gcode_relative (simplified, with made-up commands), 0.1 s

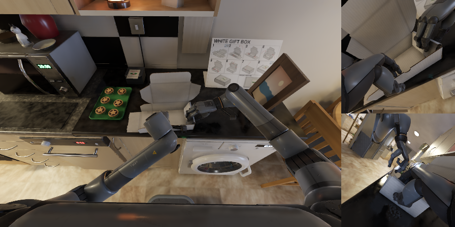R 512 -112 38, -6 47 -88, -13 87 47, 18, tips 18 37 121, 26 71 124, 6 70 123, -14 47 62. L 448 30 55, 2 -5 -100, -100 -9 -2, 29, tips 17 -24 123, 26 -69 125, 6 -69 125, -13 -41 66. Base. Head 1 52. Camera 118 1 591, 61 1 -79, 1 -100 0

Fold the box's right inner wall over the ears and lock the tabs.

T1 G91 G1 X0.0 Y0.0 Z0.0 A0.0 B0.0 C0.0 S3.2
T2 G91 G1 X0.0 Y0.0 Z0.0 A0.0 B0.0 C0.0 S19.9
T2 M100 (thumb) 0.0 -1.5 0.0
T2 M100 (index) 0.0 1.5 0.0
T2 M100 (middle) 0.0 1.3 0.4
